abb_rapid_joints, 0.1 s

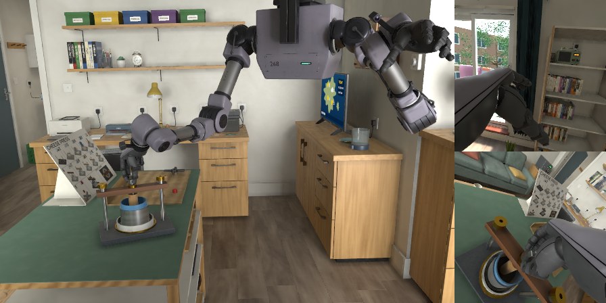R joints 28 6 64 -31 -102 102, 509 -426 197, -1 0 -100, -33 -94 0, 26, tips 16 27 124, 22 67 125, 5 68 125, -12 42 56, -28 39 51. L joints 19 38 126 2 -74 80, 566 430 598, 79 -15 -59, -46 -78 -42, 96, tips 15 12 123, 26 -105 124, 5 -106 125, -16 -106 122, -40 -102 103. Torso joints 803. Base. Camera 1455 510 607, -84 -48 -24, -49 87 -2
T_ROB_R: MoveAbsJ [27.6,5.5,64.2,-31.1,-102.0,102.4], vmax, fine, tool0;
T_ROB_R: g_MoveTo 25.8;
T_ROB_R: Set_thumb [15.7,27.1,123.8];
T_ROB_R: Set_index [22.3,67.2,125.3];
T_ROB_R: Set_middle [5.0,68.4,125.0];
T_ROB_R: Set_ring [-11.7,42.0,55.6];
T_ROB_R: Set_little [-27.5,39.2,51.1];
T_ROB_L: MoveAbsJ [19.1,37.7,126.4,1.8,-74.2,80.2], vmax, fine, tool0;
T_ROB_L: g_MoveTo 96.0;
T_ROB_L: Set_thumb [15.0,12.0,123.1];
T_ROB_L: Set_index [25.9,-105.4,124.4];
T_ROB_L: Set_middle [5.0,-106.2,125.3];
T_ROB_L: Set_ring [-16.1,-106.4,121.7];
T_ROB_L: Set_little [-39.7,-102.0,103.2];
Set_torso [802.6];
Set_base [0.0,0.0,0.0];

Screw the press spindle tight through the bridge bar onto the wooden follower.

T_ROB_R: MoveAbsJ [17.4,6.8,79.2,-29.8,-88.6,76.3], vmax, fine, tool0;
T_ROB_R: g_MoveTo 36.8;
T_ROB_R: Set_thumb [14.7,20.1,123.8];
T_ROB_R: Set_index [22.3,72.2,125.3];
T_ROB_R: Set_middle [5.0,72.4,125.0];
T_ROB_R: Set_ring [-11.7,41.0,60.6];
T_ROB_R: Set_little [-27.5,38.2,55.1];
T_ROB_L: MoveAbsJ [19.1,37.5,126.4,1.7,-74.2,80.2], vmax, fine, tool0;
Set_base [0.1,0.0,0.0];
